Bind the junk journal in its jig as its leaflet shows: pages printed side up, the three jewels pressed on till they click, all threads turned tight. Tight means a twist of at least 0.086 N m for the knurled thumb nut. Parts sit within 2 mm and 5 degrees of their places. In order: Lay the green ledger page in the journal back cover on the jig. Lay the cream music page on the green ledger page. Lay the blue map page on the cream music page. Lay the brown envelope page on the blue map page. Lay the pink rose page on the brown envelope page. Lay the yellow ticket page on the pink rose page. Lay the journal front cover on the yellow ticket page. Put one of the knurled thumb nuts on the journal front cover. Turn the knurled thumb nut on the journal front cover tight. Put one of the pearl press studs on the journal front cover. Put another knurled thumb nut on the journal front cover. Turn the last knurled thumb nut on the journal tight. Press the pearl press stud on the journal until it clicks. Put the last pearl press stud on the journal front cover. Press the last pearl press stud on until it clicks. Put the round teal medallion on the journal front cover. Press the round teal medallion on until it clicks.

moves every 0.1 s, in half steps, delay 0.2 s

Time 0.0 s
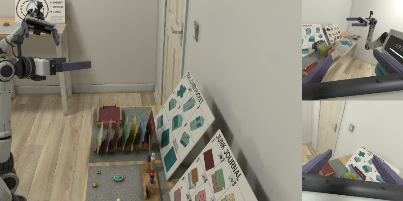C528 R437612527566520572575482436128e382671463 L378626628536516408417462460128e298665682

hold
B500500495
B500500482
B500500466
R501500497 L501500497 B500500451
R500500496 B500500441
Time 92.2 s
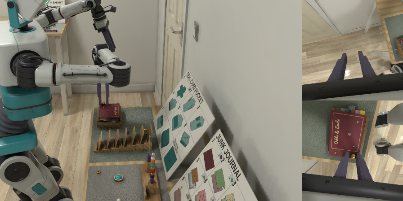C528 R446701613500600500401500489015e471629542 L452659686534594500501500400036e364624711

hold
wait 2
R500500500500546500500
R500500500500592500500
R500500500500606500500
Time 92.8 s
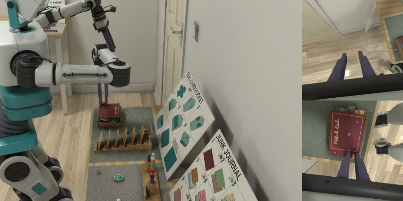C528 R446701613500600500400500503015e471629542 L452659686534594500501500400036e364624711

R500500500500608500500
R500500500500608500500
R500500500500608500500
R500500500500608500500
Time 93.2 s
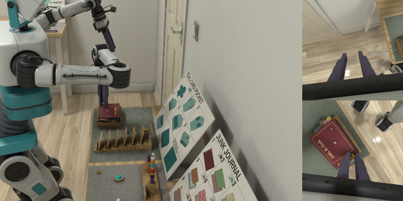C528 R446701613500600500443500582015e471631542 L452659686534594500501500400036e364624711

R500500500500608500500
R500500500498610501500
R500500500498610501500
R500500500500608500500
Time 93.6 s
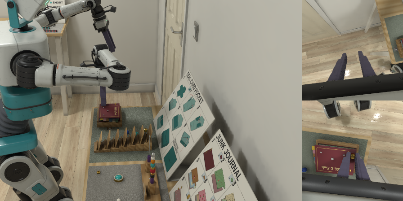C528 R446701613500600500513500599015e471633542 L452659686534594500501500400036e364624711

R500500500500608500500
R500500500500608500500
R500500500498608501500
R500500500498608501500
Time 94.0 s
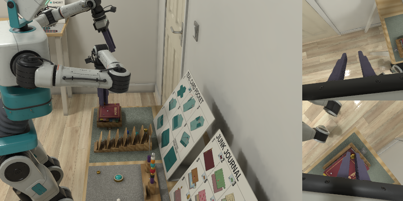C528 R446701613500600500587500549015e470635541 L452659686534594500501500400036e364624711

R500500500500608500500
R500502500500608500500
R501500502500610500500
R501500502500610500500
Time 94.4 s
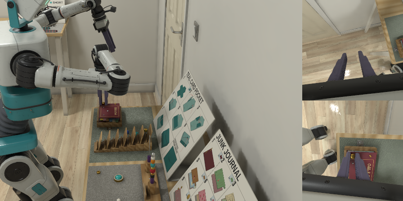C528 R446701613500600500598500478015e470638542 L452659686534594500501500400036e364624711

R501500502500608500500
R502500499500608500500
R502502499500608500500
R502502499500608500500
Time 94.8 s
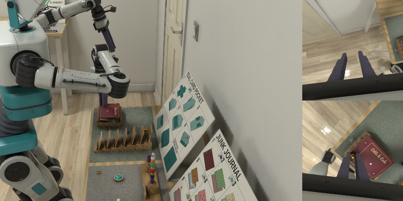C528 R445701613500600500540500408015e469641542 L452659686534594500501500400036e364624711

R502500499500608500500
R502500499500608500500
R502500499498610501500
R502502499497610499500
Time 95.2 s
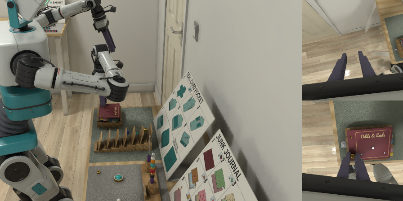C528 R445701613500600500469500405015e468644542 L452659686534594500501500400036e364624711

R502502499499600498510
R502500499500562500508
hold
hold
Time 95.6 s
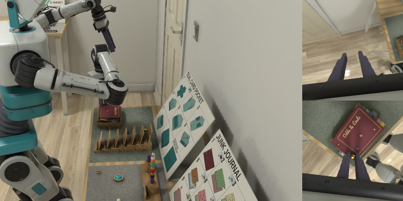C528 R446701613500600501415500447015e467648542 L452659686534594500501500400036e364624711

hold
hold
R498500501500492500500
R498500501500454500500
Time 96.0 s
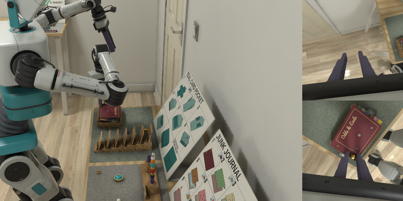C528 R446701613500600500415500447023e467648542 L452659686534594500501500400036e364624711

R500500500500412500500
R500500500500396500500
R500500500500392500500
R500500500500392500500
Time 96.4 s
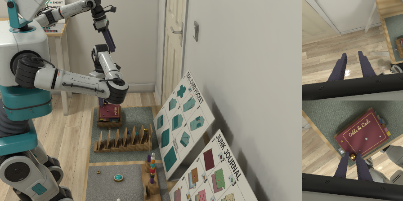C528 R446701613500600500455500411023e468645542 L452659686534594500501500400036e364624711

R500500500500392500500
R500500500500392500500
R500500500501392502500
R500500500501392502500
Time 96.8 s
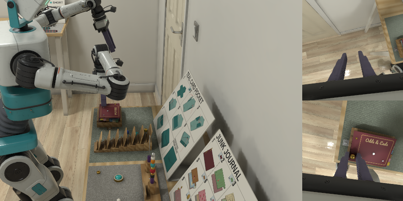C528 R446701613500600500546500411023e469641542 L452659686534594500501500400036e364624711

R500500500500390500500
R500500500500390500500
R500498500501392502500
R500500500501392502500
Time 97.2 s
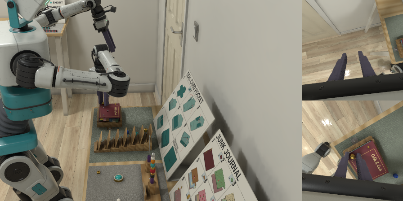C528 R446701613500600500597500475023e470638542 L452659686534594500501500400036e364624711

R500500500502392499500
R500500500500392500500
R500500500500392500500
R499500503500392500500
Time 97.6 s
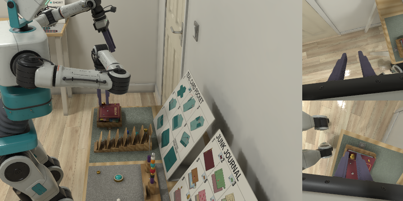C528 R446701613500600500589500546023e470635542 L452659686534594500501500400036e364624711

R500498500500392500500
R500500500500392500500
R500500500500392500500
R500500500500392500500
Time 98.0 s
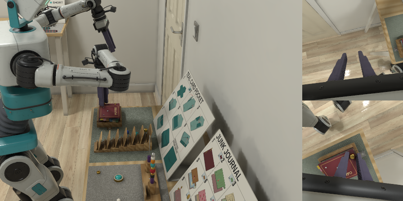C528 R446701613500600500526500597023e471633542 L452659686534594500501500400036e364624711

R500500500500392500500
R500500500498392501500
R500500500498390501500
R500500500500390500500
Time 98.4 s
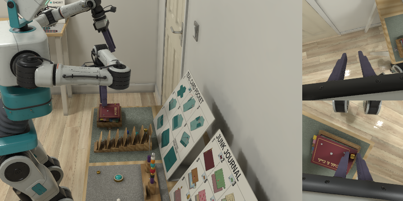C528 R446701613500600500446500584023e471631542 L452659686534594500501500400036e364624711

R500498500502392499500
R500498500500392500500
R500500500500400500500
R500502500500438500500
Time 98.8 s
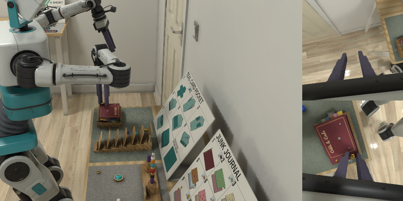C528 R446700613500600500400500507023e471629542 L452659686534594500501500400036e364624711

hold
R500500500500498500500
R500498500500500500477
hold
